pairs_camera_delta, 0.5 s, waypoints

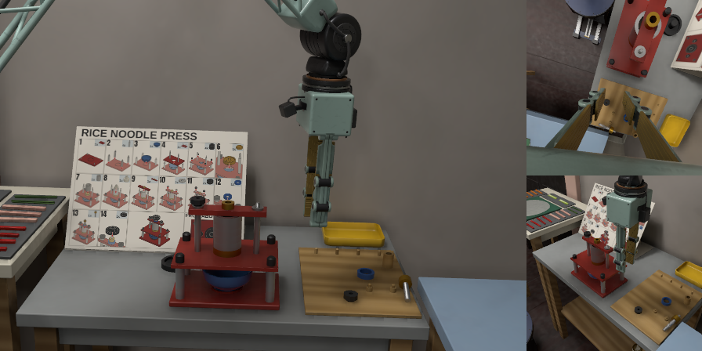R 103 67 1307, -6 95 30, -16 -30 94, 46. Camera 1406, 3 -95 -30

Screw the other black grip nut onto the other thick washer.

position x=+74 y=+87 z=+18 rotation rx=+0.5 ry=-14.8 rz=-6.0
